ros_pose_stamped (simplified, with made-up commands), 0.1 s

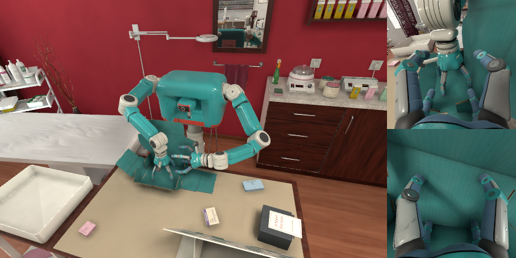R 492 -10 21, 0 0 -100, -46 -89 0, 126, tips 0 -69 124, 70 0 123, 0 70 123, -69 0 123. L 484 86 136, 1 -98 -19, -79 -13 60, 106, tips 0 60 123, 59 0 124, 0 -60 123, -59 0 123. Base. Camera 1163 422 817, -78 -29 -56, -32 95 -4
right_pose: {position: {x: 0.4918, y: -0.0099, z: 0.0213}, orientation: {x: -0.971, y: 0.237, z: 0.000, w: 0.002}}
right_gripper: {position: 0.1258}
right_thumb: {thumb_x: 0.0000, thumb_y: -0.0692, thumb_z: 0.1237}
right_index: {index_x: 0.0695, index_y: 0.0000, index_z: 0.1233}
right_middle: {middle_x: 0.0000, middle_y: 0.0700, middle_z: 0.1232}
right_ring: {ring_x: -0.0692, ring_y: 0.0000, ring_z: 0.1234}
left_pose: {position: {x: 0.4841, y: 0.0857, z: 0.1360}, orientation: {x: 0.696, y: -0.336, z: 0.283, w: 0.568}}
left_gripper: {position: 0.1064}
left_thumb: {thumb_x: 0.0000, thumb_y: 0.0596, thumb_z: 0.1229}
left_index: {index_x: 0.0590, index_y: 0.0000, index_z: 0.1236}
left_middle: {middle_x: 0.0000, middle_y: -0.0603, middle_z: 0.1228}
left_ring: {ring_x: -0.0591, ring_y: 0.0000, ring_z: 0.1231}
base: {forward: 0.0000, left: 0.0000, turn_left: 0.000}

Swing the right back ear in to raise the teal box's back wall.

right_pose: {position: {x: 0.4900, y: -0.0110, z: 0.0245}, orientation: {x: -0.972, y: 0.236, z: 0.005, w: -0.004}}
right_gripper: {position: 0.1143}
right_thumb: {thumb_x: 0.0000, thumb_y: -0.0622, thumb_z: 0.1233}
right_index: {index_x: 0.0610, index_y: 0.0000, index_z: 0.1233}
right_middle: {middle_x: 0.0000, middle_y: 0.0625, middle_z: 0.1232}
right_ring: {ring_x: -0.0642, ring_y: 0.0000, ring_z: 0.1234}
left_pose: {position: {x: 0.4855, y: 0.0862, z: 0.1306}, orientation: {x: 0.695, y: -0.339, z: 0.287, w: 0.565}}
left_gripper: {position: 0.1066}
left_thumb: {thumb_x: 0.0000, thumb_y: 0.0597, thumb_z: 0.1229}
left_index: {index_x: 0.0586, index_y: 0.0000, index_z: 0.1235}
left_middle: {middle_x: 0.0000, middle_y: -0.0608, middle_z: 0.1229}
left_ring: {ring_x: -0.0654, ring_y: 0.0000, ring_z: 0.1216}
base: {forward: 0.0000, left: 0.0000, turn_left: 0.001}
